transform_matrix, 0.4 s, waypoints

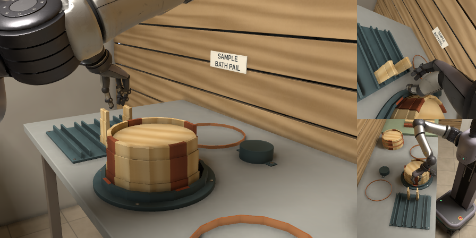R 481 -98 144, 6 -2 -100, 91 -40 6, 20, tips 13 23 105, 20 56 106, 5 55 106, -8 34 55. Base. Camera -383 -457 380, 93 21 -29, 22 -98 0
matrix: 0.406 0.912 0.060 0.481 0.914 -0.405 -0.024 -0.098 0.003 0.064 -0.998 0.144; gripper: 0.020; thumb: 0.013 0.023 0.105; index: 0.020 0.056 0.106; middle: 0.005 0.055 0.106; ring: -0.008 0.034 0.055
base: 0.000 0.000 0.000

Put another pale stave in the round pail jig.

matrix: 0.666 0.745 0.049 0.509 0.746 -0.664 -0.043 -0.053 0.001 0.065 -0.998 0.133; thumb: 0.013 0.022 0.105; middle: 0.005 0.056 0.105
